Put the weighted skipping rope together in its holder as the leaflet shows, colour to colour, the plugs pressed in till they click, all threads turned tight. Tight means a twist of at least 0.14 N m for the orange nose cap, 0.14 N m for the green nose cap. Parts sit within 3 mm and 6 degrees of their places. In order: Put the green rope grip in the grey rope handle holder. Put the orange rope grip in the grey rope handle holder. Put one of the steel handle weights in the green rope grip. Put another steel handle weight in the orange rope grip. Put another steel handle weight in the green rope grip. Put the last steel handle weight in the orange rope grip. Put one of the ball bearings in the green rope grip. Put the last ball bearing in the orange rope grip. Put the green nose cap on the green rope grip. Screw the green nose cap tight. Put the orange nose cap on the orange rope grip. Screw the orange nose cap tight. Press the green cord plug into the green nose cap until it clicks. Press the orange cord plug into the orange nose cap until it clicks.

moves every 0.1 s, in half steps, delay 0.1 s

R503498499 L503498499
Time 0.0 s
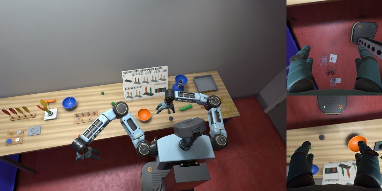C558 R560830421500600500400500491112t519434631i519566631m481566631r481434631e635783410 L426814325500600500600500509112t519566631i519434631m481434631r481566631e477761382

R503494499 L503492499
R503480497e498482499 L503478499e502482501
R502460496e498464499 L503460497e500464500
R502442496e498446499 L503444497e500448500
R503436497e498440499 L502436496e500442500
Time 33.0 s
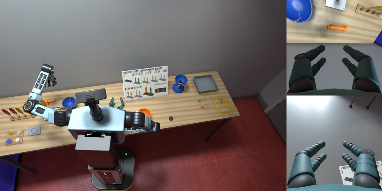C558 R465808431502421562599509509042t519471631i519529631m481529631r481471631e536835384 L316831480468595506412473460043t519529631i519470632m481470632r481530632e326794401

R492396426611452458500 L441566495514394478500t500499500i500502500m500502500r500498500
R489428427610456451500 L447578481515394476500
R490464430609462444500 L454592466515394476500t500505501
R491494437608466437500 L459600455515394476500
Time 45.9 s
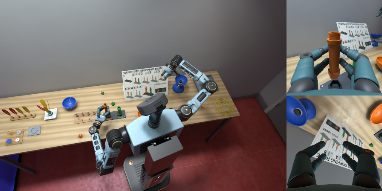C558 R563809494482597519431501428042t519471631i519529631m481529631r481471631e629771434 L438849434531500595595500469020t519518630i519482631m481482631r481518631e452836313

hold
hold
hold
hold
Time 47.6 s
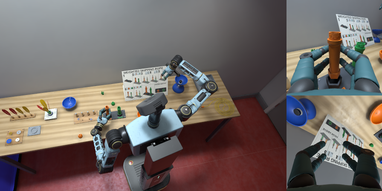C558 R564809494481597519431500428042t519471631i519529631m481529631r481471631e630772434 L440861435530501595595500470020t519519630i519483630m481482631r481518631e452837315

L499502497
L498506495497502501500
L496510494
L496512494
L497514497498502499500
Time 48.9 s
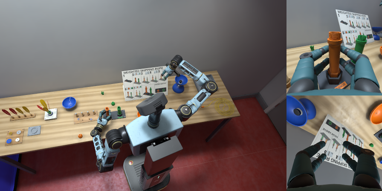C558 R564809494481596519431500428042t519471631i519529631m481529631r481471631e630772434 L440867434532502595595500468020t519519630i519483630m481482631r481518631e452838317

L499514497
L499514497
L501514498
L501512498
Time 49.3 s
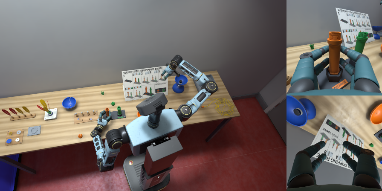C558 R564809494481597519431500428042t519471631i519529631m481529631r481471631e630772434 L440869434532502595595500468020t519519630i519483630m481482631r481518631e453838319

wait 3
Lt500478491i500536477r500463477
hold
Lt500484494i500527486m500528486r500472486
Lt500495499i500508497m500509497r500491497
Lt500501500i500499500m500499500r500501500
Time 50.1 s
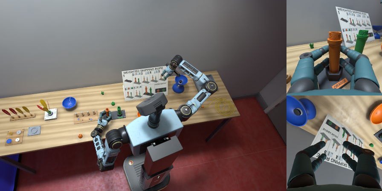C558 R564809494481596519431500428042t519471631i519529631m481529631r481471631e630772434 L440870434532502595595500468021t519519630i519482631m481482631r481519631e453839319

Lt500503500i500497500m500497500r500503500
Lt500505500i500495500m500494500r500506500
Lt500510500i500490500m500490500r500510500
Lt500507500r500508500
Li500494500m500495500r500505500
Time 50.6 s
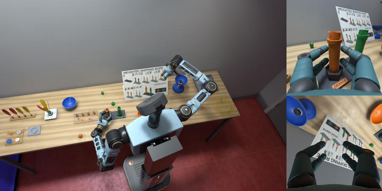C558 R564809494481597519431500428042t519471631i519529631m481529631r481471631e630772434 L440871434532502595595500468032t519525631i519477631m481476631r481525631e453839319

Li500498500r500501500
hold
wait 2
L491496472
L482494448503502503500
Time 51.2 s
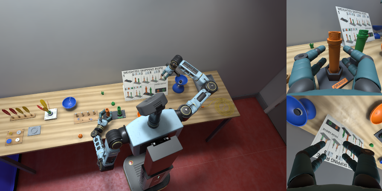C558 R564809494481596519431500428042t519471631i519529631m481529631r481471631e630772434 L440871434532502595595500468042t519529631i519471631m481471631r481529631e453839319

L471486438504512521500
L465480447506524545500e462478476
L462474472509536568500
L465472495511544582500
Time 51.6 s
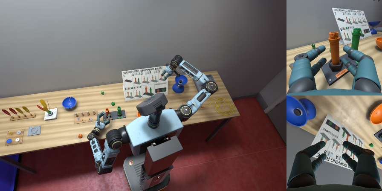C558 R564809494481596519431500428042t519471631i519529631m481529631r481471631e630772434 L436869426538505593592512462042t519529631i519471631m481471631r481529631e451836314

L466472511512550589500
L469470519513552592500
L469470519513556592500
L471472520512558591500
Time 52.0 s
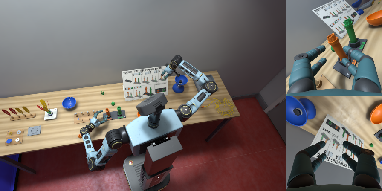C558 R564809494482597519431500428042t519471631i519529631m481529631r481471631e630772434 L431864428556523580559557442042t519529631i519471631m481471631r481529631e435831319

L469474519512560591500
L470474522512560589500e432458559
L469476521513562587500e441460563
L470476524514564585500e448462566
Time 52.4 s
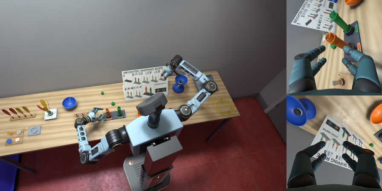C558 R564809494482596519431501428042t519471631i519529631m481529631r481471631e630771434 L427861431562547563506577436042t519529631i519471631m481471631r481529631e424824328

L470478524512568585500e451462570
L469480525511570582500
L466484526509572581500
L465486528508574578500
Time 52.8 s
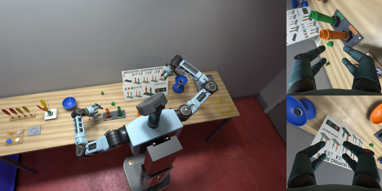C558 R564809494482597519431501428042t519471631i519529631m481529631r481471631e630772434 L423859434558567547458574447042t519529631i519471631m481471631r481529631e419820335

L465490528505576577500
L467494529501578575500
L467496529496580573500
L466500531491580573500
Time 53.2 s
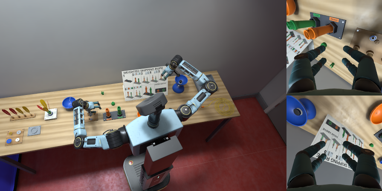C558 R564809494482597519431501428042t519471631i519529631m481529631r481471631e630772434 L417859438542586528416549475042t519529631i519471631m481471631r481529631e415815347

L466502531484580570500
L469508530481578566500
L473522525479568556500
L478538521481556546500
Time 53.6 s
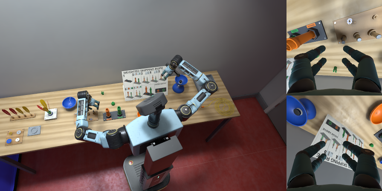C558 R564809494482597519431501428042t519471631i519529631m481529631r481471631e630772434 L412860443517598509402515513042t519529631i519471631m481471631r481529631e415810361

L485550513486536531500
L493554506
L499540502499508508500
L501524498
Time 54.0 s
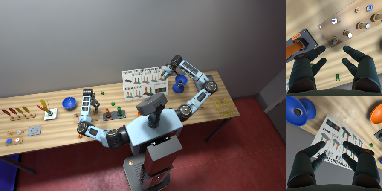C558 R564809494481597519431500428042t519471631i519529631m481529631r481471631e630772434 L409867445501600500405501531042t519529631i519471631m481471631r481529631e418809369

hold
hold
L502500496500500500500
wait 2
L500516496t500496500i500505500m500505500r500495500
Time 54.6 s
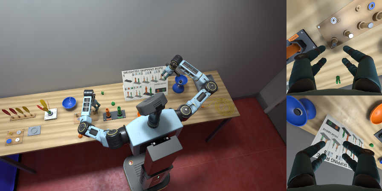C558 R564809494481597519431500428042t519471631i519529631m481529631r481471631e630772434 L409869445500600500405500532042t519529631i519471631m481471631r481529631e419810369

L500530496
L498540495t500496500m500505500r500495500
L500538496t500496500i500505500m500505500r500495500
L500526496t500496500i500505500m500505500r500495500
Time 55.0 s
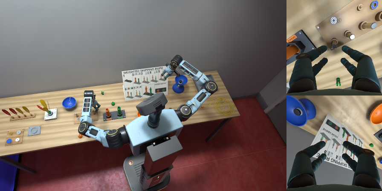C558 R564809494481596519431500428042t519471631i519529631m481529631r481471631e630772434 L409873445500600500405500532034t519526631i519475631m481475631r481525631e419810369

Lt500496500
Li500505499m500505499r500495499
Lt500490497i500516494m500517494r500483494
L499500497t500497499i500506498m500506498r500494498
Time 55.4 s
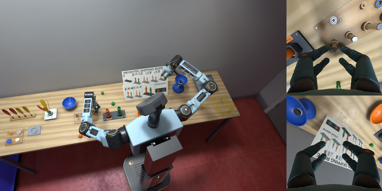C558 R564809494481597519431500428042t519471631i519529631m481529631r481471631e630772434 L409876445500600500405500532025t519521631i519480631m481480631r481520631e420811369

Lt500501501i500497501m500497501r500503501
Lm500491503r500509503
hold
hold
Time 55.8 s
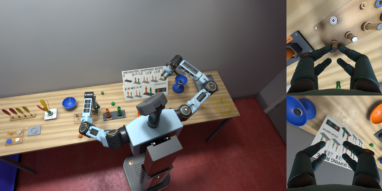C558 R564809494481597519431500428042t519471631i519529631m481529631r481471631e630772434 L409876445500600500405500532020t519519631i519483630m481484630r481516630e420811369

L501500498t500495500i500503501m500504500r500496500
hold
Lt500495500i500504500
Lt500495500i500505500m500504500r500496500
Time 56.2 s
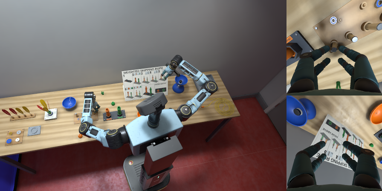C558 R564809494481597519431500428042t519471631i519529631m481529631r481471631e630772434 L409876445500600500405500532017t519516631i519483631m481484631r481516631e420811369

Lt500495500i500505500m500504500r500496500
Lt500495500i500505500m500504500r500496500
Lt500500499i500500499m500504500r500496500
Lt500500499i500500499m500504500r500496500
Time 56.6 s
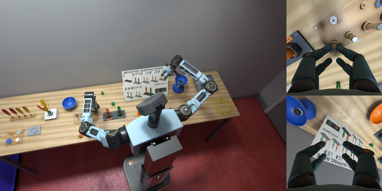C558 R564809494481597519431500428042t519471631i519529631m481529631r481471631e630772434 L409876445500600500405500532010t519512632i519486632m481488631r481512631e420811369

Lm500504500r500496500
Lm500504500r500496500
Lt500501500m500504500r500496500
Lt500499500m500501500r500499500
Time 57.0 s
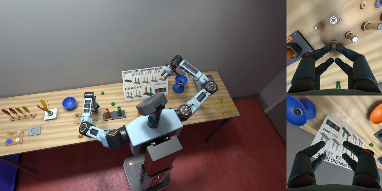C558 R564809494481597519431500428042t519471631i519529631m481529631r481471631e630772434 L409876445500600500405500532012t519513631i519485631m481492631r481508631e420811369

Lt500493497i500512495m500510495r500490495
Lt500485493i500522489m500520488r500480488
Lt500482491i500528485m500526483r500474483
hold
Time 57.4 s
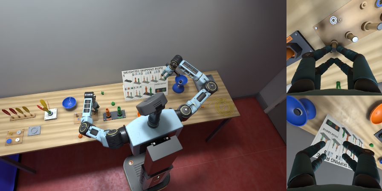C558 R564809494481597519431500428042t519471631i519529631m481529631r481471631e630772434 L409876445500600500405500532008t519511630i519487630m481494630r481506630e420811369

L502496496i500526486m500524485r500476485
L502476496
L503452497500502500500
L514422504499508502500
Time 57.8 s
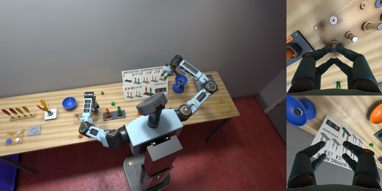C558 R564809494481597519431500428042t519471631i519529631m481529631r481471631e630772434 L409876445500600500405500532007t519511630i519488630m481495630r481505630e420811369

L530402511498518505500
L557400524496534509500
L584404534496550514500
L602414537495564515500
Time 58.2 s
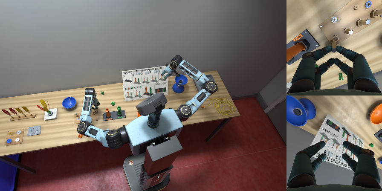C558 R564809494482597519431501428042t519471631i519529631m481529631r481471631e630772434 L412863446498600499408498539007t519511630i519488630m481495630r481505630e418808370

L611418535496572518500
L617422522502580516500
L618426507507586514500e512492523
L618434487509592509500
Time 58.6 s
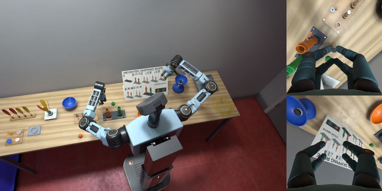C558 R564809495481597518431500428042t519471631i519529631m481529631r481471631e630772434 L431849452488599501432491573007t519511630i519488630m481495630r481505630e421804377

L616442471507596503500
L616452458502596496500e492486499
L615462449493596492500e489474504
L613470444483594488500e490460513
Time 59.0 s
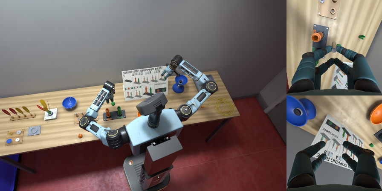C558 R564809494481597519431500428042t519471631i519529631m481529631r481471631e630772434 L446841450487599510469486594007t519511630i519488630m481495630r481505630e420804377

L608480441477590487500e496456523
L592496447477576487500e499462522
L572516458481560489500e506478520
L546532470486540492500
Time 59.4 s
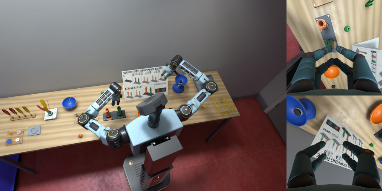C558 R564809494481597518431500428042t519471631i519529631m481529631r481471631e630772434 L464837441497600504519496598007t519511630i519488630m481495630r481505630e419797380

L525538483
L509530491
L502518495
hold
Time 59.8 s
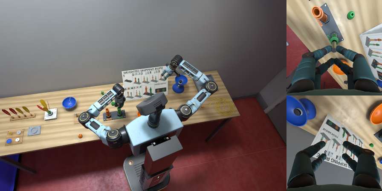C558 R564809494481597519431500428042t519471631i519529631m481529631r481471631e630772434 L469843438500600500532500595007t519511630i519488630m481495630r481505630e420798380

hold
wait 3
L499500497
L500502500498500499500
L500506500
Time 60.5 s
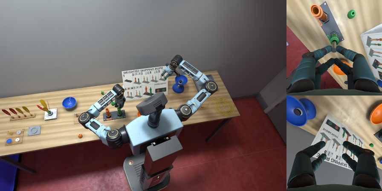C558 R564809494481596519431500428042t519471631i519529631m481529631r481471631e630772434 L469843438500600500532500595007t519511630i519488630m481495630r481505630e420798380

L500510500
L498514499
L499514497
L499514497501500498500
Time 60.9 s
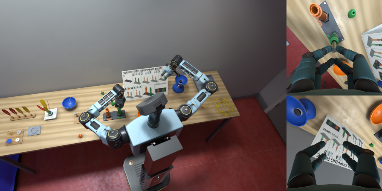C558 R564809494481596519431500428042t519471631i519529631m481529631r481471631e630772434 L469845438501600499532501595007t519511630i519488630m481495630r481505630e420799380

L499514497
L499516497
L499516497
L499516497
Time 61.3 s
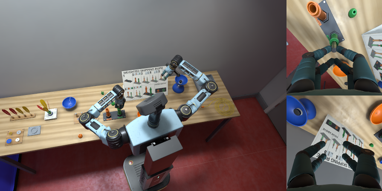C558 R564809494481596519431500428042t519471631i519529631m481529631r481471631e630772434 L469847438501600499532501595007t519511630i519488630m481495630r481505630e420800380

L499516497
L499516497
L499514497
L499514497
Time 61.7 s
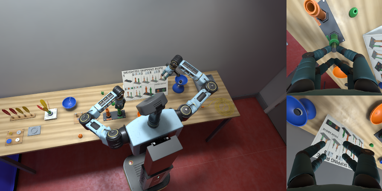C558 R564809494481596519431500428042t519471631i519529631m481529631r481471631e630772434 L469850438501600499532501595007t519511630i519488630m481495630r481505630e420800379

L499510497
hold
hold
hold
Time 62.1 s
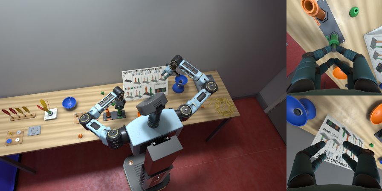C558 R564809494481596519431500428042t519471631i519529631m481529631r481471631e630772434 L469852438501600499532501595007t519511630i519488630m481495630r481505630e421801379

hold
Lt500491497i500515494m500514493r500486493
Lt500499500i500501500m500501500r500499500
Lt500502500i500498500m500498500r500502500
Lt500504500i500496500m500496500r500504500
Lt500508500i500493500m500489500r500511500
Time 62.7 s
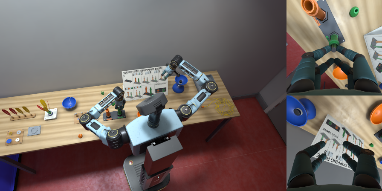C558 R564809494481596519431500428042t519471631i519529631m481529631r481471631e630772434 L469852438501600499532501595012t519513630i519485631m481492630r481508630e421801379

Lt500508500i500492500m500489500r500511500
Lt500504501i500497501m500490501r500510501
hold
Li500501500
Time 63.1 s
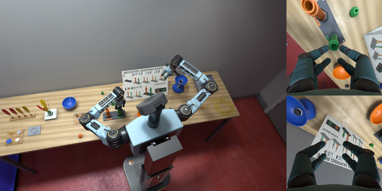C558 R564809494481596519431500428042t519471631i519529631m481529631r481471631e630772434 L469852438501600499532501595024t519520631i519480631m481481631r481519631e421801379

hold
Lm500499500
Lr500501500
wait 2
L492478499502498501500
L476460500504494500500
L441454504512484499500
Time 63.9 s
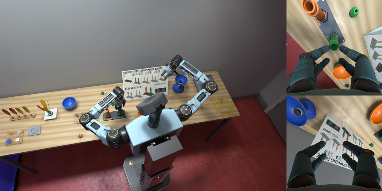C558 R564809494481596518431500428042t519471631i519529631m481529631r481471631e630772434 L468850439501600500531500595023t519520631i519480631m481480631r481520631e420800379

L405464507519474497500
L372478510524466496500
L355488509526460496500
L348494506521458498500
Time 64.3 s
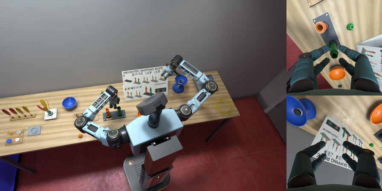C558 R564809494481596518431500428042t519471631i519529631m481529631r481471631e630772434 L455845440502600508519491598023t519520631i519480631m481480631r481520631e415798372

L348500501513454501500
L349506493501454503500
L351514485490454502500
L354528482484460502500
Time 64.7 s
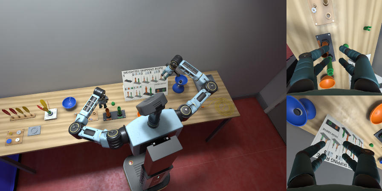C558 R564809494481596519431500428042t519471631i519529631m481529631r481471631e630772434 L432846441500599515496485599023t519520631i519480631m481480631r481520631e409795361

L359544482480468500500
L369562484480482500500
L382578488483492499500
L407586493487498499500
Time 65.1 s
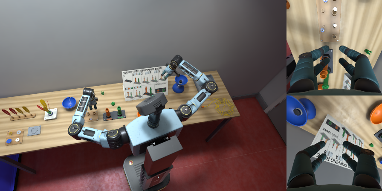C558 R564809494481596519431500428042t519471631i519529631m481529631r481471631e630772434 L410852439499600505480495598023t519520631i519480631m481480631r481520631e408795359

L434588496492502499500
L460580495
L482566496
L493542497
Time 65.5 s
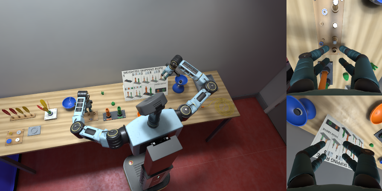C558 R564809494482597519431501428042t519471631i519529631m481529631r481471631e630772434 L400865438500600500480500598023t519520631i519480631m481480631r481520631e410798363

L499522497
hold
hold
hold
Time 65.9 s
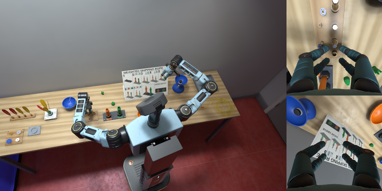C558 R564809494481597519431500428042t519471631i519529631m481529631r481471631e630772434 L399869438500600500480500598023t519520631i519480631m481480631r481520631e411800364

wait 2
L503516499
L504530502
L504540502
L504538502
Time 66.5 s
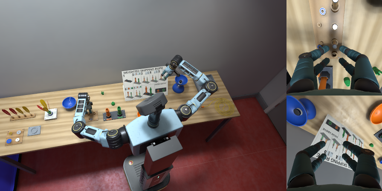C558 R564809494481596519431501428042t519471631i519529631m481529631r481471631e630772434 L399872439500600500481500598023t519520631i519480631m481480631r481520631e412801365

L503526499
hold
hold
hold
